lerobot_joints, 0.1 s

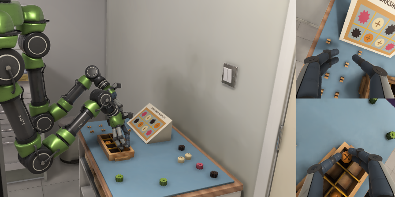R joints -38 9 118 -7 -89 140, 499 4 60, 35 -37 -86, -44 -88 19, 20, tips 0 -19 145, 12 15 145, -12 22 147. L joints 27 -4 138 46 -98 109, 469 315 100, 43 10 -90, 51 -85 15, 32, tips 0 25 145, 12 -24 146, -12 -24 147. Torso joints 514. Base. Camera 441 -1228 683, 11 94 -31, 99 -10 5
{"right_j1.pos": -38.4, "right_j2.pos": 9.0, "right_j3.pos": 118.0, "right_j4.pos": -7.0, "right_j5.pos": -89.1, "right_j6.pos": 140.0, "right_grip.pos": 16, "right_thumb_x.pos": 0.0, "right_thumb_y.pos": -18.8, "right_thumb_z.pos": 145.4, "right_index_x.pos": 11.5, "right_index_y.pos": 14.6, "right_index_z.pos": 145.3, "right_middle_x.pos": -11.5, "right_middle_y.pos": 21.9, "right_middle_z.pos": 147.2, "left_j1.pos": 27.1, "left_j2.pos": -3.8, "left_j3.pos": 137.9, "left_j4.pos": 46.2, "left_j5.pos": -97.8, "left_j6.pos": 108.8, "left_grip.pos": 25, "left_thumb_x.pos": 0.0, "left_thumb_y.pos": 24.9, "left_thumb_z.pos": 145.4, "left_index_x.pos": 11.5, "left_index_y.pos": -24.2, "left_index_z.pos": 146.2, "left_middle_x.pos": -11.5, "left_middle_y.pos": -24.2, "left_middle_z.pos": 146.9, "t1.pos": 513.5, "forward.pos": 0.0, "left.pos": 0.0, "turn_left.pos": 0.0}

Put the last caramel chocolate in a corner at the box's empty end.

{"right_j1.pos": -38.3, "right_j2.pos": 9.0, "right_j3.pos": 118.0, "right_j4.pos": -7.0, "right_j5.pos": -89.0, "right_j6.pos": 140.0, "right_grip.pos": 22, "right_thumb_x.pos": 0.0, "right_thumb_y.pos": -22.8, "right_thumb_z.pos": 145.4, "right_index_x.pos": 11.5, "right_index_y.pos": 19.7, "right_index_z.pos": 145.3, "right_middle_x.pos": -11.5, "right_middle_y.pos": 25.3, "right_middle_z.pos": 147.2, "left_j1.pos": 27.1, "left_j2.pos": -3.8, "left_j3.pos": 137.9, "left_j4.pos": 46.2, "left_j5.pos": -97.9, "left_j6.pos": 108.8, "left_grip.pos": 25, "left_thumb_x.pos": 0.0, "left_thumb_y.pos": 25.0, "left_thumb_z.pos": 145.3, "left_index_x.pos": 11.5, "left_index_y.pos": -24.3, "left_index_z.pos": 146.1, "left_middle_x.pos": -11.5, "left_middle_y.pos": -23.8, "left_middle_z.pos": 146.9, "t1.pos": 513.5, "forward.pos": 0.0, "left.pos": -0.1, "turn_left.pos": 0.0}
